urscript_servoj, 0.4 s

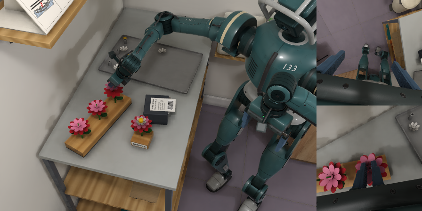R joints 54 72 -56 99 45 -96 -84, 460 -530 168, 14 -55 -83, -97 -26 1, 12. L joints 112 38 -77 104 -66 110 -108, 390 147 400, 0 0 -100, 0 -100 0, 110. Torso joints 423. Base. Camera 997 346 1197, -44 -47 -76, -73 68 0
servoj([0.9339, 1.2523, -0.9730, 1.7230, 0.7895, -1.6706, -1.4598]) # right
rq_move(228) # right
servoj([1.9504, 0.6699, -1.3499, 1.8131, -1.1497, 1.9230, -1.8874]) # left
rq_move(0) # left
set_torso([0.423])
set_base([0.000, 0.000, 0.0000])

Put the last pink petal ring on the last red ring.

servoj([0.9178, 1.2483, -0.9803, 1.7170, 0.7809, -1.6517, -1.4487]) # right
rq_move(255) # right
set_base([0.000, 0.000, -0.0001])
